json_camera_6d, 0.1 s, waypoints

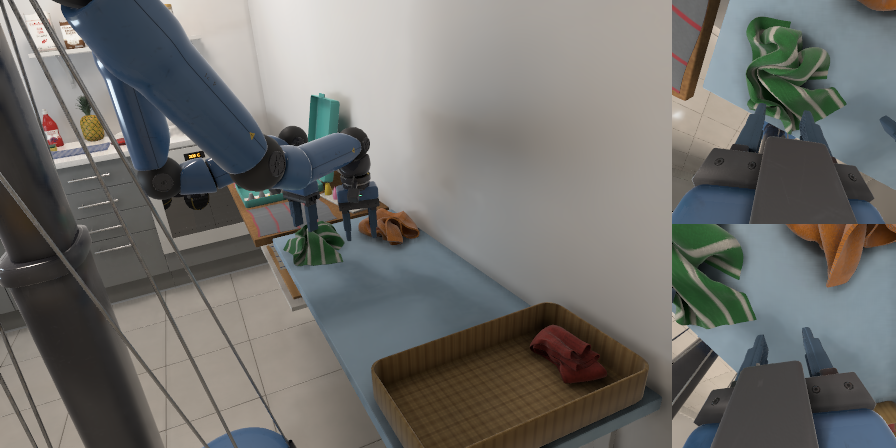R 62 22 1083, 11 91 40, 99 -13 3, 51. L -82 -1 1175, 11 91 40, 69 22 -69, 50. Base. Camera 540, -11 -91 -40
{"right": {"position": [0.062, 0.022, 1.083], "rotation": [-0.075, -0.391, 0.918, 0.991, -0.130, 0.025], "gripper": 0.051}, "left": {"position": [-0.082, -0.001, 1.175], "rotation": [0.715, -0.350, 0.605, 0.691, 0.218, -0.690], "gripper": 0.050}, "base": [0.000, 0.000, 0.000]}

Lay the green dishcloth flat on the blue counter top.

{"right": {"position": [0.061, 0.022, 1.083], "rotation": [-0.077, -0.392, 0.917, 0.991, -0.135, 0.025], "gripper": 0.051}, "left": {"position": [-0.082, -0.001, 1.175], "rotation": [0.722, -0.351, 0.597, 0.683, 0.224, -0.695], "gripper": 0.050}, "base": [-0.033, 0.017, -0.002]}
